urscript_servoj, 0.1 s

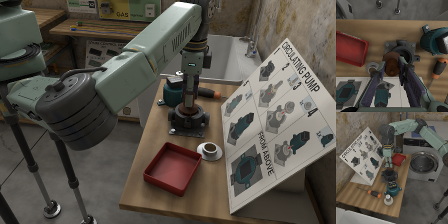R joints 28 107 -71 106 -68 103 -113, 615 210 125, 0 0 -100, -27 96 0, 30. Torso joints 602. Base. Camera 790 -364 511, -31 74 -60, 92 40 2
servoj([0.4930, 1.8675, -1.2328, 1.8509, -1.1843, 1.7978, -1.9666])
rq_move(191)
set_torso([0.602])
set_base([0.000, 0.000, 0.0000])

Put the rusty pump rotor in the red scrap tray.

servoj([0.6380, 1.8499, -1.2124, 1.8972, -1.1805, 1.8077, -2.0618])
rq_move(214)
